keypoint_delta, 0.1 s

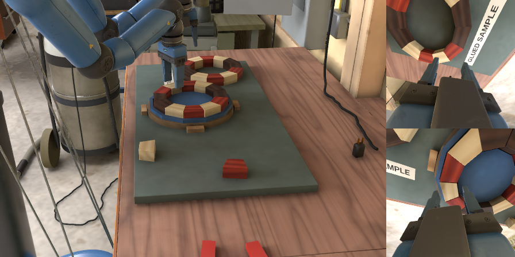R -67 566 1359, 1 100 0, 59 0 -81, 57. L -29 531 1626, 8 100 5, -99 8 -14, 57. Base. Camera 657, 0 48 88, 100 1 0

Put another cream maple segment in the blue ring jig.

R498469472505501504504501503 L500500500 B500500500
